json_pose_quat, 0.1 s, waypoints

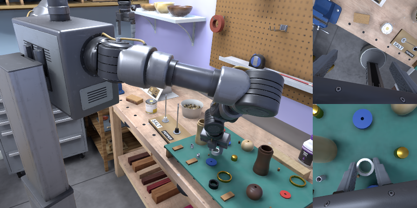R 455 -403 89, 42 9 -91, 21 -98 0, 34. L 555 289 468, 0 0 -100, 0 -100 0, 110. Base. Camera -319 -783 725, 65 61 -45, 69 -72 1
{"right": {"position": [0.455, -0.403, 0.089], "rotation": [0.023, -0.971, -0.101, -0.216], "gripper": 0.034}, "left": {"position": [0.555, 0.289, 0.468], "rotation": [0.000, -1.000, 0.000, 0.000], "gripper": 0.110}, "base": [0.000, 0.000, 0.000]}

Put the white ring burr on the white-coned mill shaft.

{"right": {"position": [0.449, -0.382, 0.103], "rotation": [0.020, -0.972, -0.089, -0.216], "gripper": 0.030}, "left": {"position": [0.555, 0.290, 0.468]}}
